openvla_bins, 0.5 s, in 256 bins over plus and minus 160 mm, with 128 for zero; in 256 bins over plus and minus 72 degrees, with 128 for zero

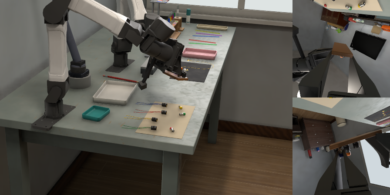R 110 -88 1698, 67 22 71, -62 -37 69, 10. L 81 -101 1782, 43 52 -74, 88 -5 48, 42. Camera 714, 3 -92 -38

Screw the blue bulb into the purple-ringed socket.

123 113 135 120 127 127 26 129 127 127 127 128 127 105
